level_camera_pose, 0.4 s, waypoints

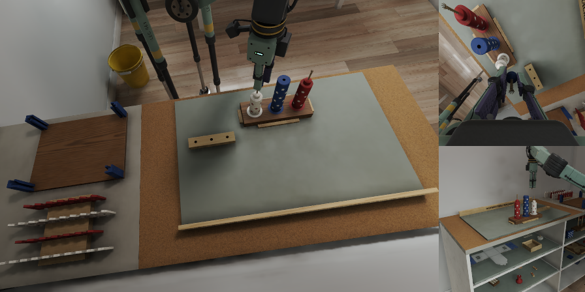R 70 437 371, 0 100 0, -40 0 -92, 20. Base. Camera 682, -7 92 40, 100 8 0
R518609343500600500460500408020 B500500500

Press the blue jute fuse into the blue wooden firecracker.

R535606353500600500460500408012
